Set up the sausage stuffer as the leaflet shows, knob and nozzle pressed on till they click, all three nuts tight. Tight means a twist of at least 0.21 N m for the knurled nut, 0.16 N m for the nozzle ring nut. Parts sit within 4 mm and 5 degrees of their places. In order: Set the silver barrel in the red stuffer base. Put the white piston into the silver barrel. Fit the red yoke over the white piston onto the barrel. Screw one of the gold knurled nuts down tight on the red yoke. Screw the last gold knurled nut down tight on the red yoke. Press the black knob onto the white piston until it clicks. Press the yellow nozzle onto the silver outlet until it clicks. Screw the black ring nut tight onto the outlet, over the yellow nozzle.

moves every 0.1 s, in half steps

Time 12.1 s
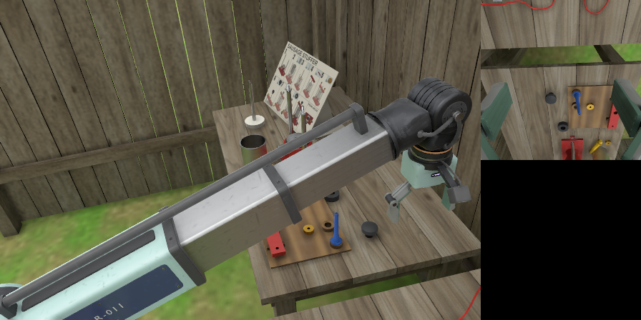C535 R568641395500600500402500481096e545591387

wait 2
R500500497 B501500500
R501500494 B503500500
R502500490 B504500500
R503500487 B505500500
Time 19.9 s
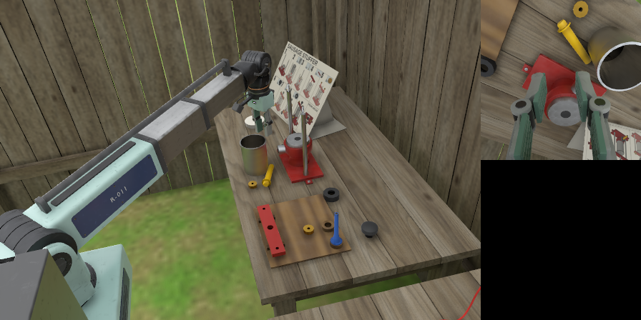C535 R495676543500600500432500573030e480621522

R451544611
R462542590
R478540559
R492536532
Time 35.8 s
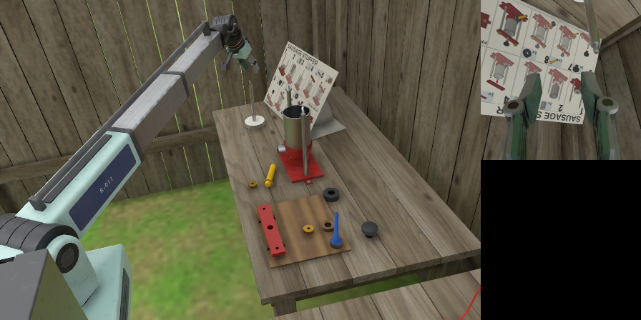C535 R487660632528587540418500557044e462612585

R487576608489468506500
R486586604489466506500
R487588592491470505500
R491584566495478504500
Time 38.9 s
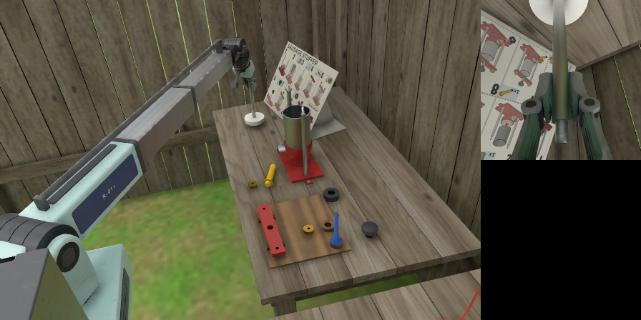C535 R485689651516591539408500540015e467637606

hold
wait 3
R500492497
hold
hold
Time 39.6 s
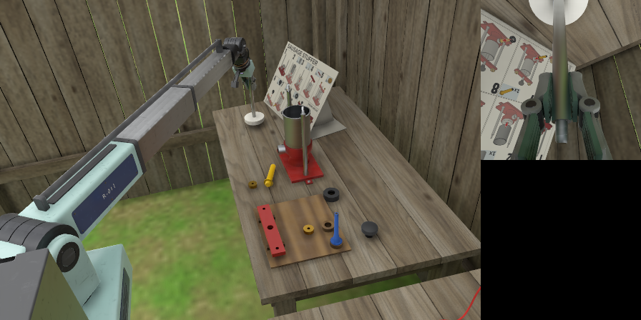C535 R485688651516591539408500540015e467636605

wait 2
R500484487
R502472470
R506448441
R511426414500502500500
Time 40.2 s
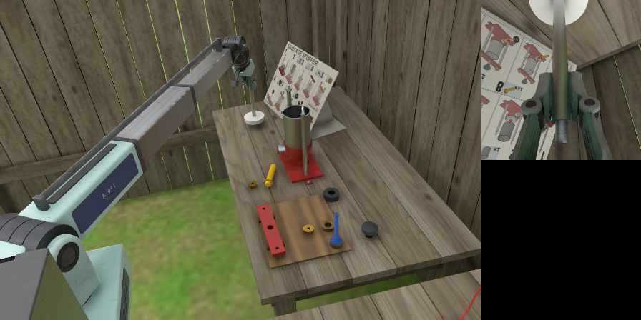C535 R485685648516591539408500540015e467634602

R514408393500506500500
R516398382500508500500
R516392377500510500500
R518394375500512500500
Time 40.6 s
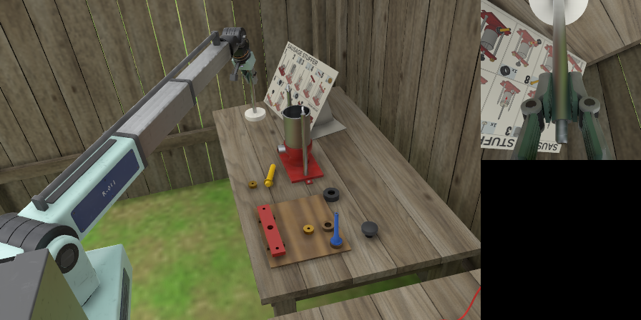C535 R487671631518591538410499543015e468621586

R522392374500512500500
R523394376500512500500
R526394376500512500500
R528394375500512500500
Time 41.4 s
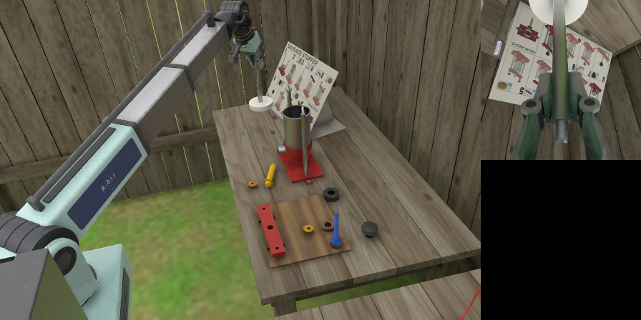C535 R496640594522591536416499554015e472594551

R553410391500512500500
R560422405500512500500
R568440425
R576458441500508497500
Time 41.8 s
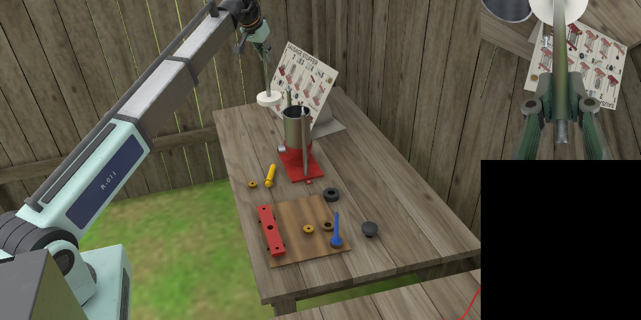C535 R505628578524591535419499559015e478583538

R592476454
R604494460499506498500
R599516469500504500500
R578536476
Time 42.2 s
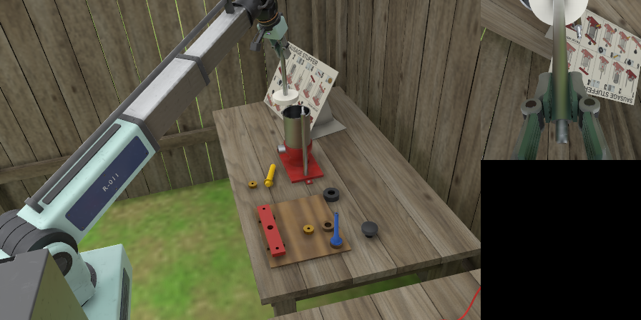C535 R520626572526591534421500561015e491581533

R547546485
R522544492
R509530495
hold
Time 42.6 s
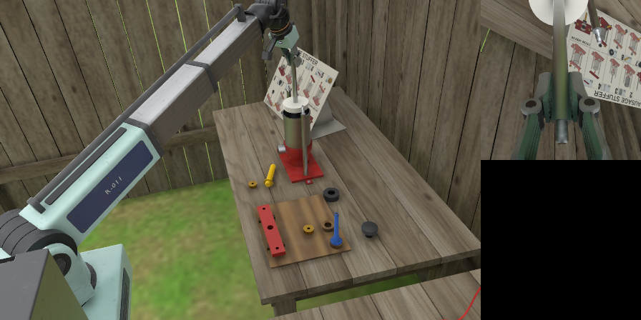C535 R526633570526590534421500561015e496588532

hold
hold
hold
R497500500
R497504500
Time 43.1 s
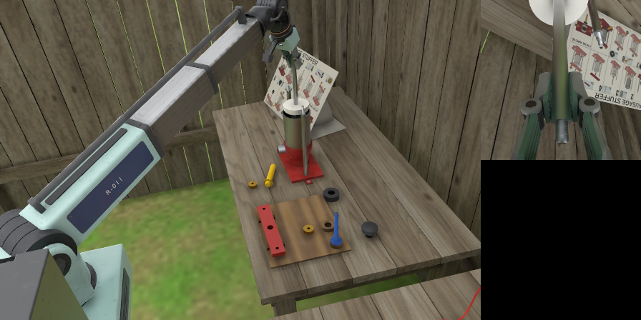C535 R526635570526590534421500561015e496589531

R497510500
R499516498
R499520498
R499520498
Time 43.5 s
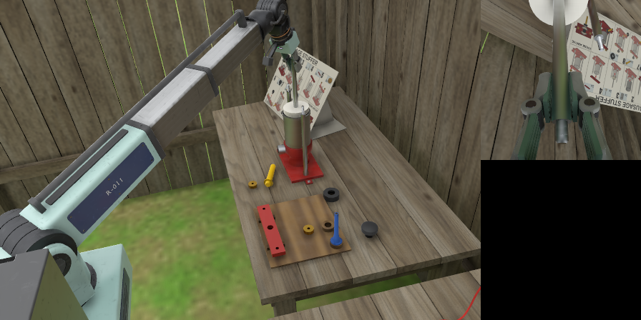C535 R526638570526590534421500561015e496591531

R499514498
R499508498
hold
R499498498
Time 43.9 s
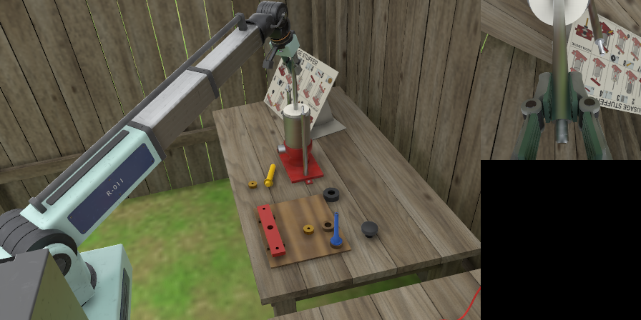C535 R526640570526590534421500561015e496593531

hold
hold
R499514498
R499534498
R499558498
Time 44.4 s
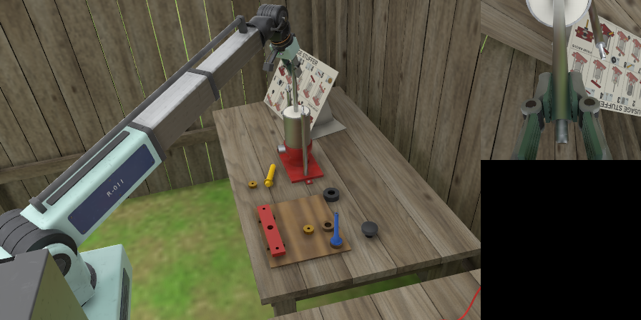C535 R526643570526590534421500561015e496595531

R499574498
R499584498
R499588498
R499580498
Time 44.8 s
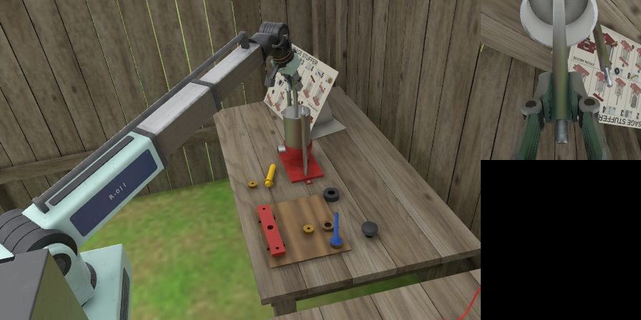C535 R526656570526590534421500561015e496606531

R499568498
R499550498
R499534498
R499516498
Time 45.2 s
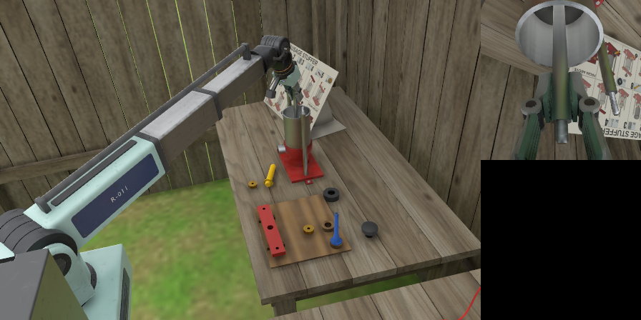C535 R526665570526590534421500561015e496615531

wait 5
R499498498
hold
hold
R499502498500500500518
hold
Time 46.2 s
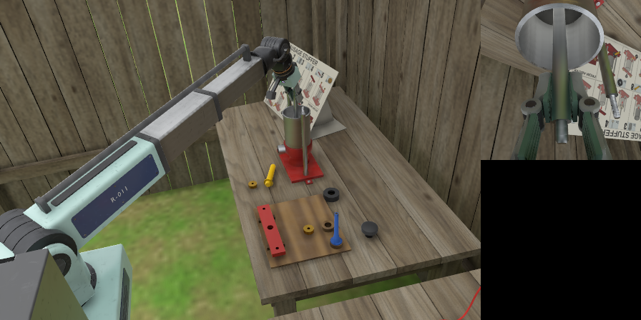C535 R526665570526590534421500561015e496616531

hold
R500502500
hold
hold
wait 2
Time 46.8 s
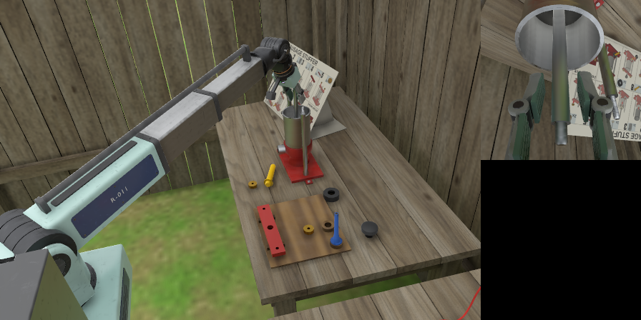C535 R525665570526590534421500561034e495616531

R500484500
R500466500
R500436500
R499416498
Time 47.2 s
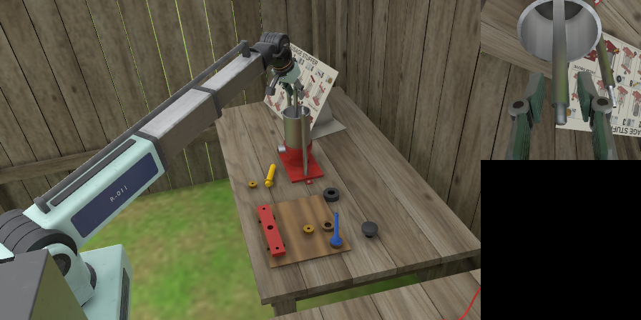C535 R525660570526590534421500561034e496613531

R498410491
R495418481498498501533
R488438463
R483460444496494501500
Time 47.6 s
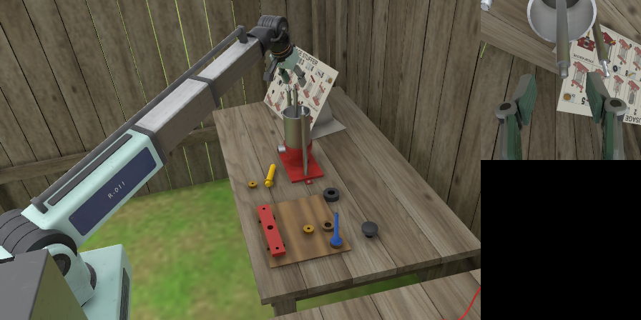C535 R525648567526591534421500561063e495601529

R476486422493490501500
R471510403489486499500
R464534385484478500500
R460554373480472501500
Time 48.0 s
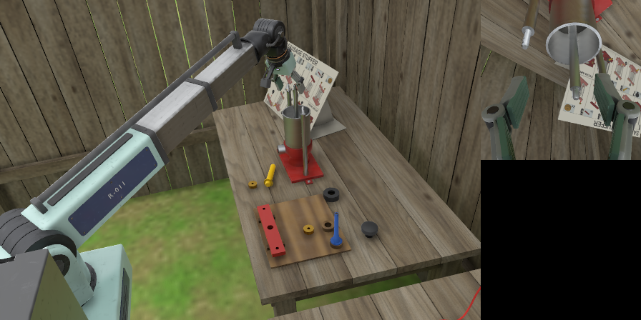C535 R520649552523592530416503554067e492601518

R460568368478468502500
R459578366477466503500
R459584369477464503500
R459586369477464503500
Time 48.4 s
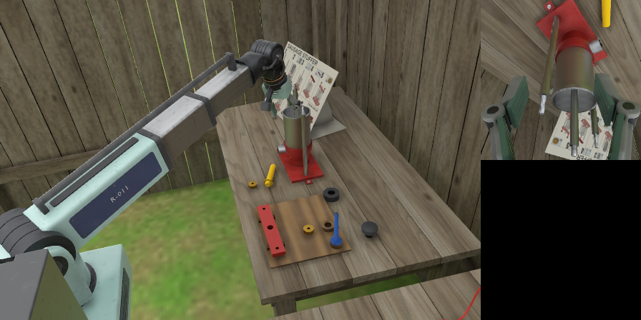C535 R514661532517596523407508537067e488609502

R460590373478464505500
R461592372478464505500
R462594374479462506500
R461594375479462506500
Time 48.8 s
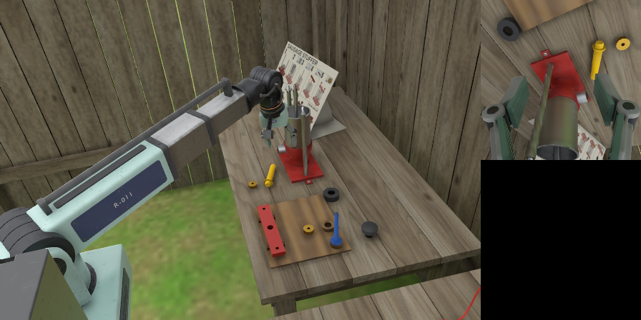C535 R508675512511598515402508517067e484620488

R459596376481462508500
R461596378481462508500
R461600378482464509500
R462600379482464509500
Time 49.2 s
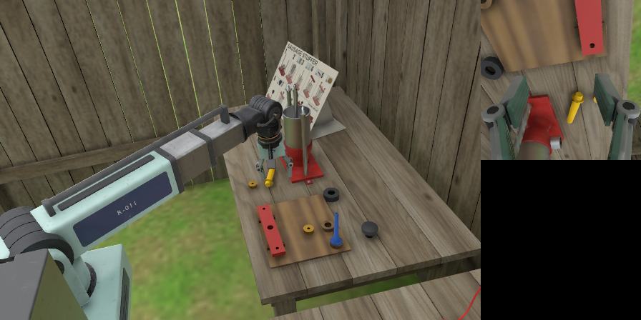C535 R502690493505600507400505497067e481632474

R461602385483470508500
R463604391488474507500
R468598413491482505500
R474590433
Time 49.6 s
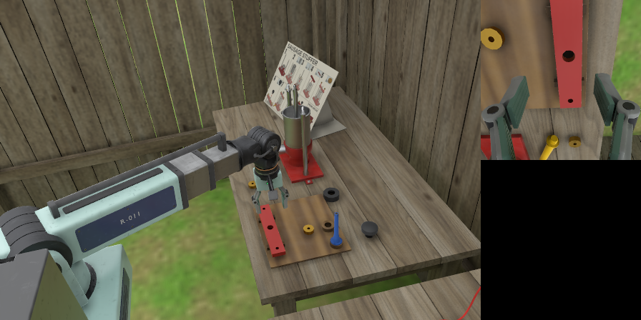C535 R496706477501600501401501483067e477645462

R481574464
R489558486
R494536499
hold
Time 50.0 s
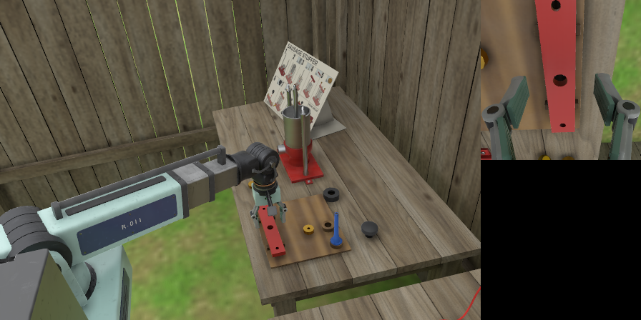C535 R494715475500600500402500482067e475653459

hold
R500502500
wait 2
R499510511
R498524522
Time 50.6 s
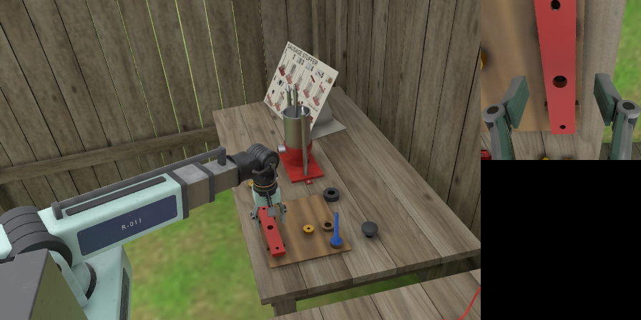C535 R494716475500600500402500482067e475654459

R498544530
R499558527
R499560518
R499550511501500502500
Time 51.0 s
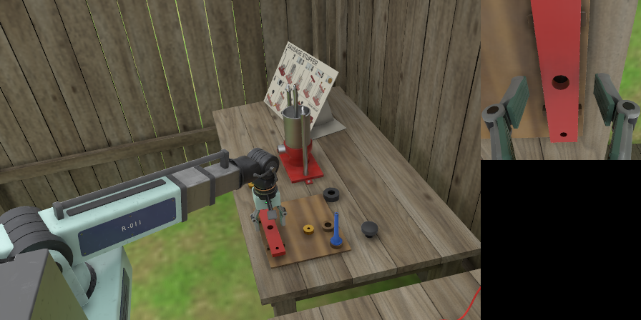C535 R494723479500600500402500482067e475661463

R499534506
hold
hold
hold
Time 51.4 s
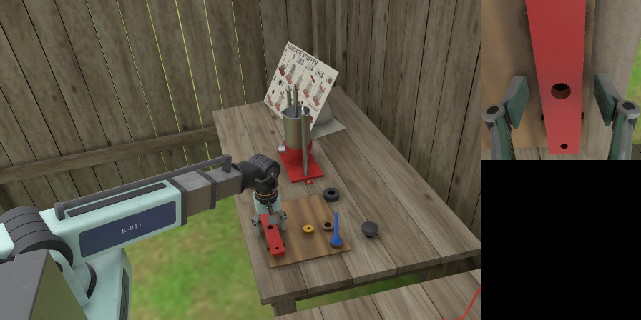C535 R494727480500600500402500482067e476664464

hold
R499500498500500500460
R500500500500500500460
R500500500500500500460
R500500500
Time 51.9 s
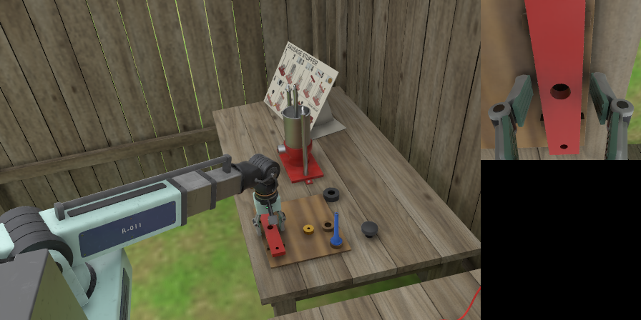C535 R494727480500600500402500482049e476664464

R500500500500500500460
R500500500500500500490
R500498500500500500490
R500486500500500500490
R501468502
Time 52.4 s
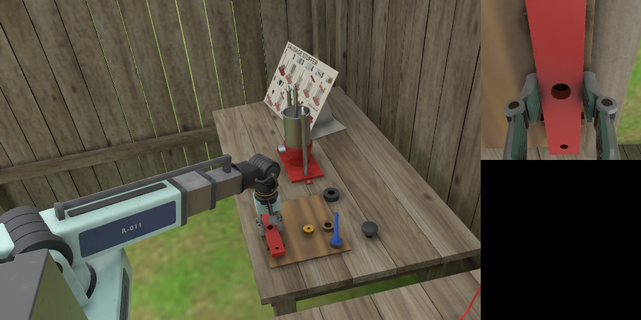C535 R494727480500600500402500482040e476664464

R502444512
R504424525
R508404548
R511392571
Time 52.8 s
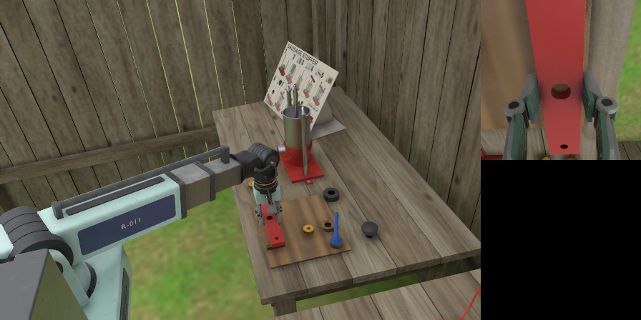C535 R495717482500600500402500482040e476656466

R512386588
R515384598
R516386603
R517388607
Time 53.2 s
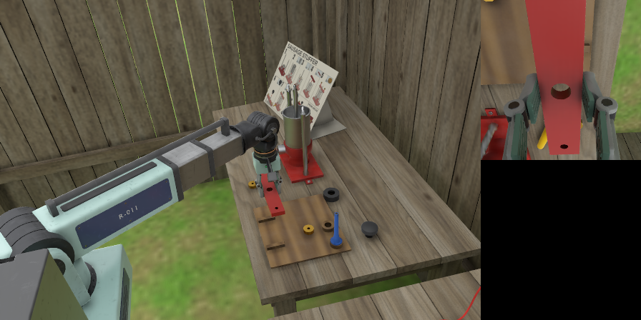C535 R497700497500600500402500482040e479641479

R517390610
R517390610
R518392611
R518392611
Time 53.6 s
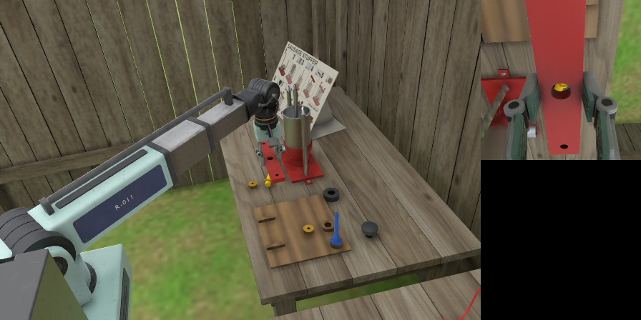C535 R499683513500600500402500482040e483627495

R521394612
R522394613
R525396614
R528396614
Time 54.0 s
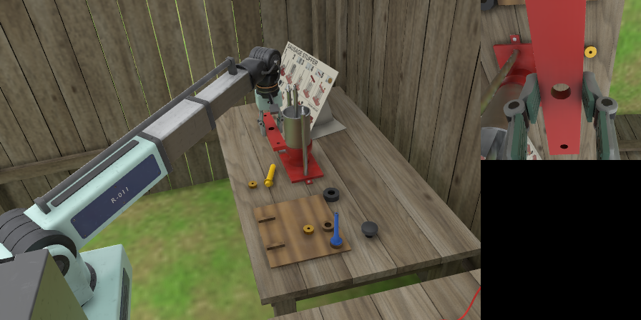C535 R503667531500600500402500482040e487613511

R532398616
R538402614
R543410611
R553418607
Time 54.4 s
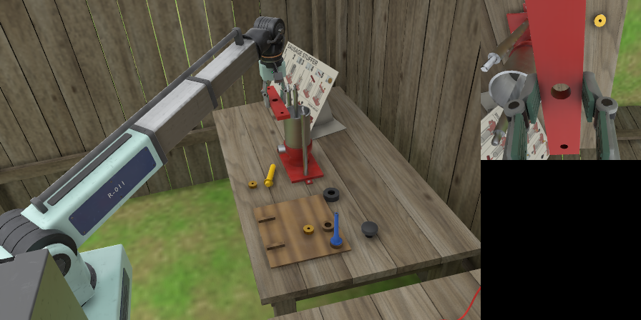C535 R508652548500600500402500482040e493600528

R566432601
R578450597
R578478584
R568504568
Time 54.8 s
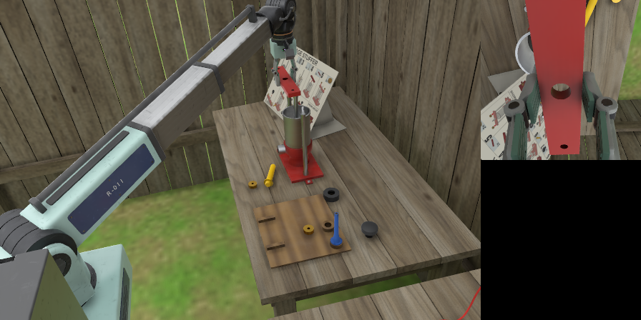C535 R519644563499600500402499482040e504592544

R546532545
R527550524
R510554510
R504548502
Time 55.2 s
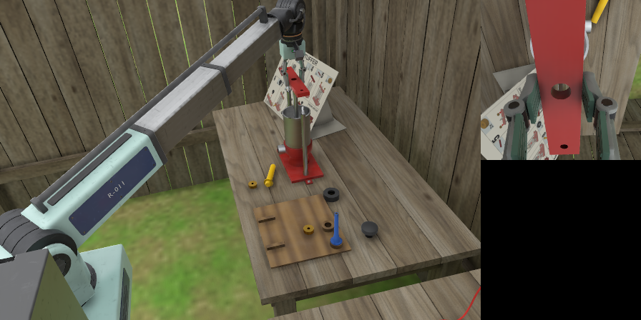C535 R525650569499600500402500482040e510597549

R500532500
R500516500
hold
hold
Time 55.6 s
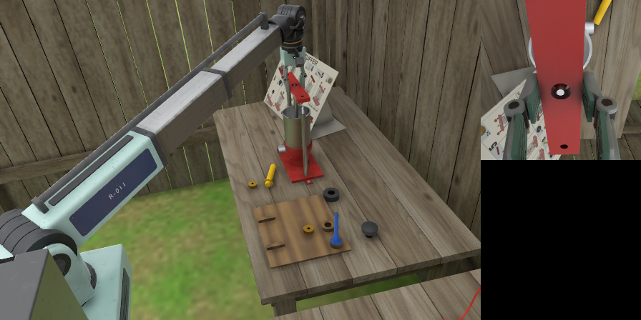C535 R525654569500600500402500482040e510601549

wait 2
R500500500
R500506500
R500512500
R500512500
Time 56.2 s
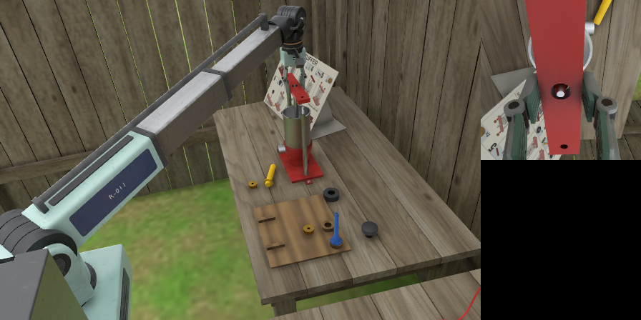C535 R525655569500600500402500482040e510602549

R500508500
hold
hold
hold
R500508500
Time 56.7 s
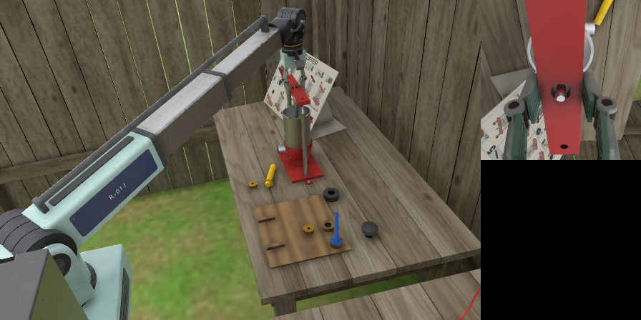C535 R525656569500600500402500482040e510603549

R500520500
R500532500
R500538500
R500538500
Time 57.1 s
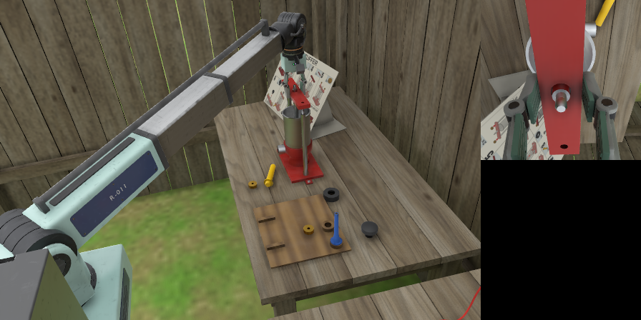C535 R525660569500600500402500482040e510607549

R500536500
R500532500
R500524500
R500514500
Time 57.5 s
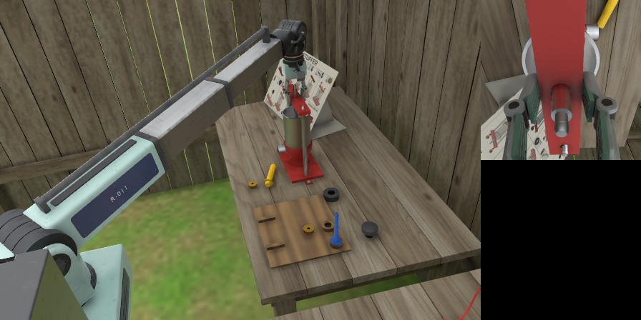C535 R525666569500600500402500482040e510612549

hold
hold
hold
R500502500500500500515
hold
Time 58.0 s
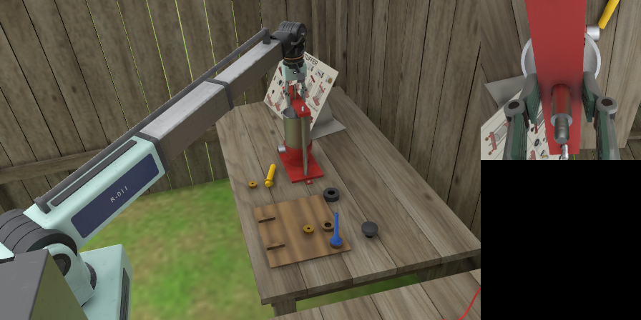C535 R525667569500600500402500482040e510612549

hold
hold
hold
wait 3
R500484500
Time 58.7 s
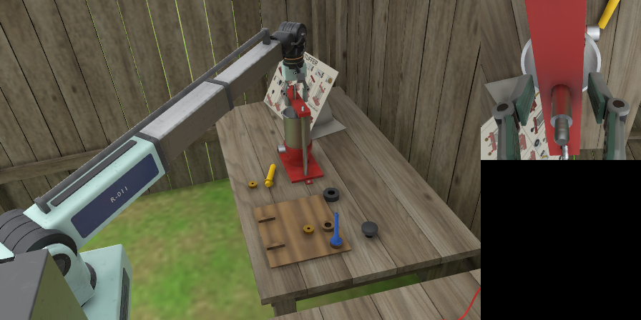C535 R525667569500600500402500482055e510613549

R500466500
R499436498
R499414496
R500408490500498500500
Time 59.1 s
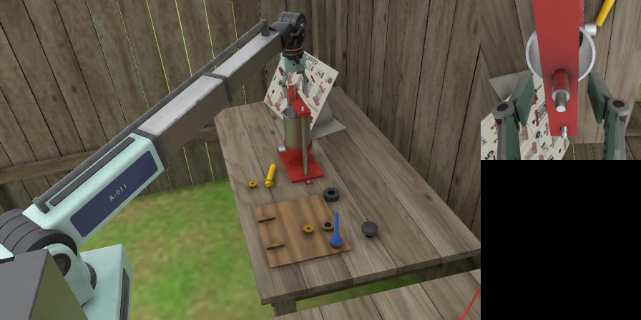C535 R525658569500600500402500482055e510606549

R502416480500496500495
R503432462500494500500
R505452442500490500500
R507474423500484500500
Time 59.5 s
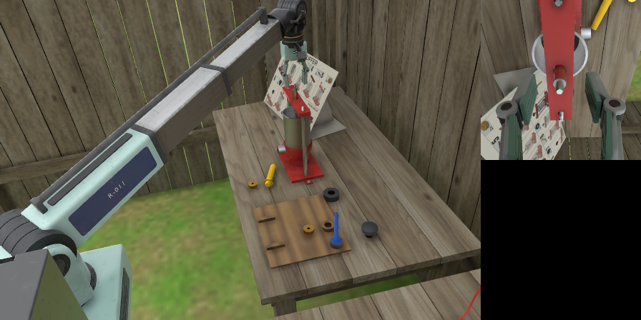C535 R525647563500600501402500478050e510596545

R509496406500476500500
R512520388500466500500
R514538373500456500500
R513554363500448500500
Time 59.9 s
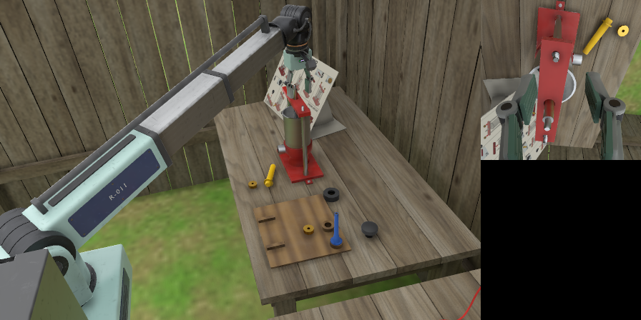C535 R527650546500600501408500461050e511597530

R514566361499444498500
R512574362499442498500
R513578363499442498500
R512582365500442500500
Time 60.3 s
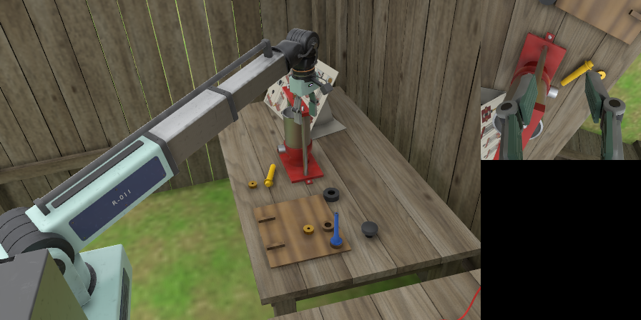C535 R529661525500600500424500435050e511606510

R510586366498442501500
R510588369500442500500
R508592370499442498500
R506596374499442498500
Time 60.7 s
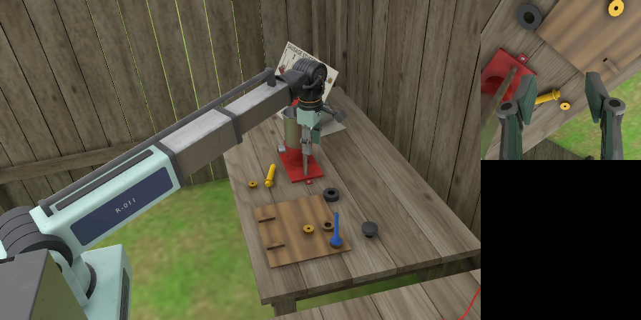C535 R531675505500600500447500415050e512618491

R505600375499442498500
R501604383500442500500
R497608392500446500500
R493612405500452500500
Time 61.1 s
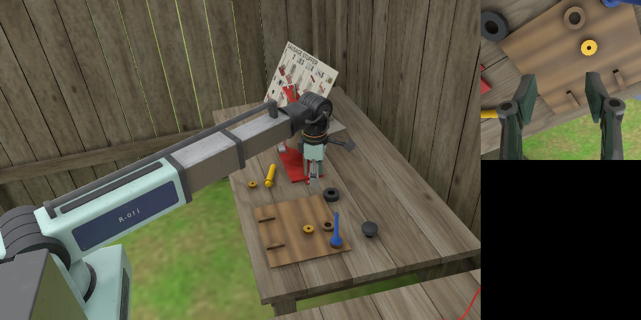C535 R531691487500600500475500403050e511632474

R488616418499460498500
R481616435499470498500
R477614452499480498500
R477596472500488500500
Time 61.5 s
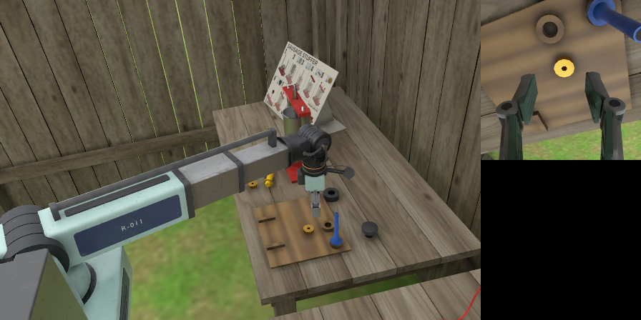C535 R528709477500600500490500400050e508647464

R482574487
R486544496
hold
hold
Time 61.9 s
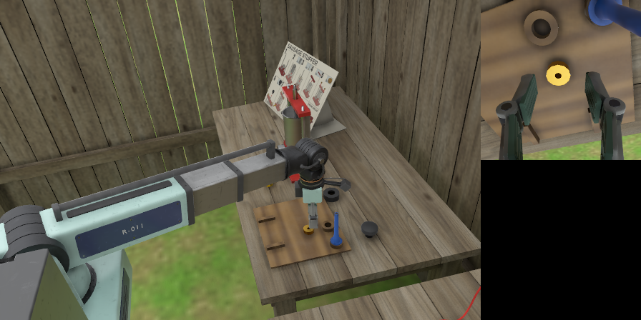C535 R526716476500600500492500400050e506655463

hold
hold
R493512503500490500500
R485526507500476500500
R479548509498464501500
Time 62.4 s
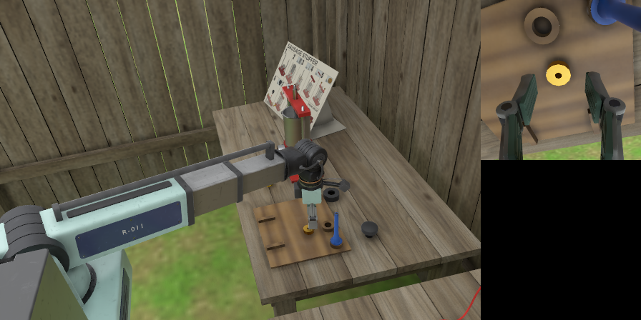C535 R525717476500600500496500400050e505657463

R481560508498458501500
R487558506500466500500
R494548502
R496530501
